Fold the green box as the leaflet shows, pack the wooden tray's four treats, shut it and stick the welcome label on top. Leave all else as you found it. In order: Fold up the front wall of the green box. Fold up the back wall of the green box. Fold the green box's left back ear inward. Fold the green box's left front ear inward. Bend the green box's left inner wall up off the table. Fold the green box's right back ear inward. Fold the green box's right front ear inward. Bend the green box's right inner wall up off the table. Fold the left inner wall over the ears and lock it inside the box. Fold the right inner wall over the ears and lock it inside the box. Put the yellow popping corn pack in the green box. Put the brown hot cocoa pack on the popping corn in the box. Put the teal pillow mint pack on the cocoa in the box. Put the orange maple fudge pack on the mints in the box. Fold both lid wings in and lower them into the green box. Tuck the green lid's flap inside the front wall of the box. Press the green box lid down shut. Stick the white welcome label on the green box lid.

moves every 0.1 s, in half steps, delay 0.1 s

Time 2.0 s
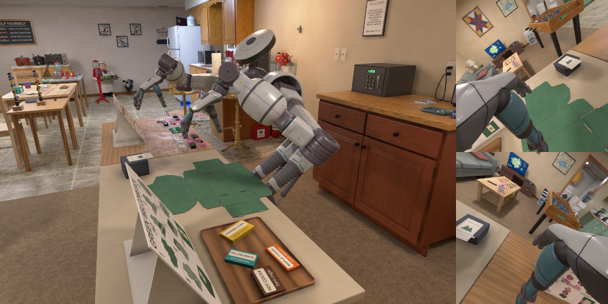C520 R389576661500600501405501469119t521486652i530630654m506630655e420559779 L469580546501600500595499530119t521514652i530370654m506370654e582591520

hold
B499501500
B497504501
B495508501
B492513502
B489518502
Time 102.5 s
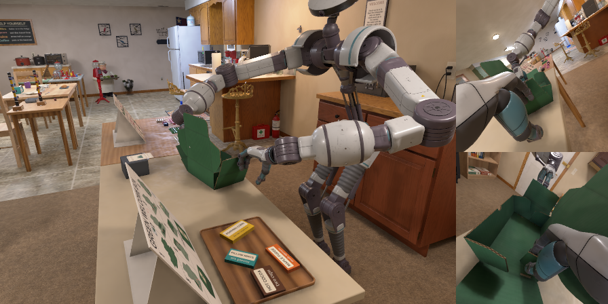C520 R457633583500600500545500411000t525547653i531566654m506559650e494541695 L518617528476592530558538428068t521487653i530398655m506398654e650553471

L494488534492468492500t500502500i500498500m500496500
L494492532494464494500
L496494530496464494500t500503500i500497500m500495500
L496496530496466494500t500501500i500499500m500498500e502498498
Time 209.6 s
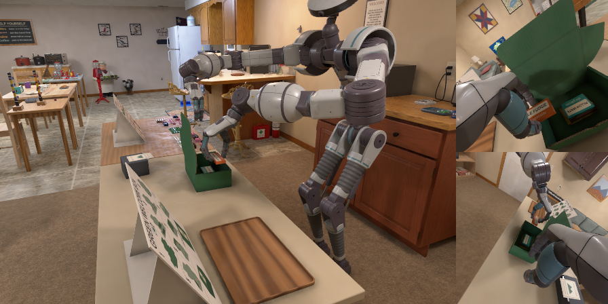C520 R458583625500600500523500403034t522531653i529586654m506586655e507522743 L481604546498600499594502534037t521476653i530419654m505418654e593541482

L455498603500504500500e419514553
L457530577500504500500e435524549
L459564545e457536541
L474586518e482542528
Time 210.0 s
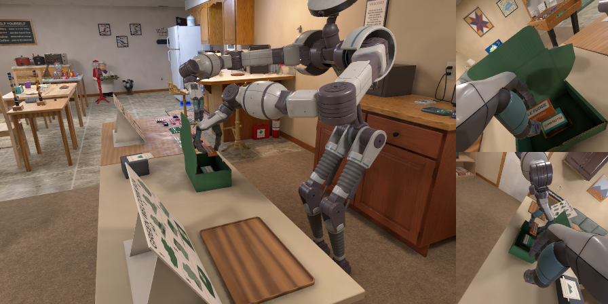C520 R458583625500600500523500403034t522531653i529586654m506586655e507522743 L472607564499600499595502531037t521476653i530419654m505418654e580546492

L490590504e498544518
L500572498e508536510
L502548498e508524506
L502528498e506514502
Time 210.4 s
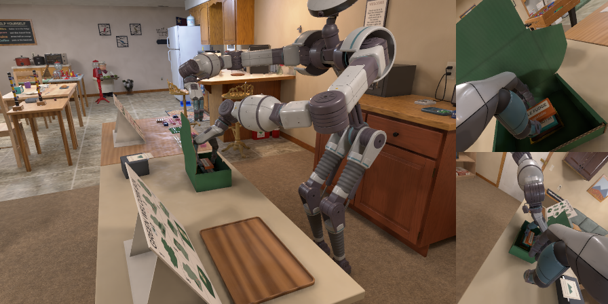C520 R458583624500600500523500403034t522531653i529586654m506586655e507522743 L469623565498600499595502531037t521476653i530419654m505418654e579552495

L502524498e504510502
L500514498
L500504500
hold
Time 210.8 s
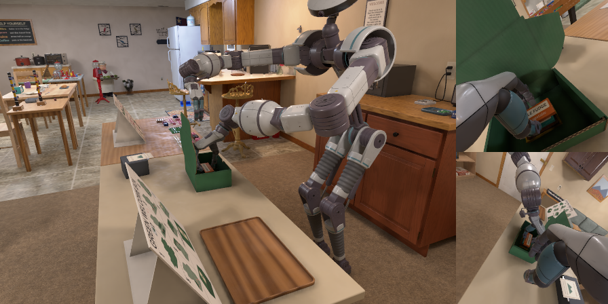C520 R458583625500600500523500403034t522531653i529586654m506586655e507522743 L469627565498600499595502531037t521476653i530419654m505418654e580554495

hold
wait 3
L500498500
hold
hold
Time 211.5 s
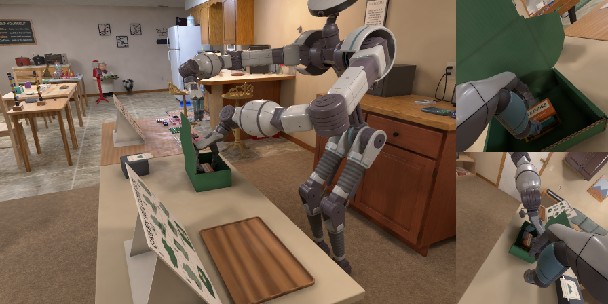C520 R458583625500600500523500403034t522531653i529586654m506586655e507522743 L470627565498600499595502531037t521476653i530419654m505418654e580554495

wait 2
Lt501494499i500504499
Lt500498500i500501500m500501500
Lt500501500i500499500m500499500
hold
Lt500501500i500499500m500499500
Li500499500m500499500
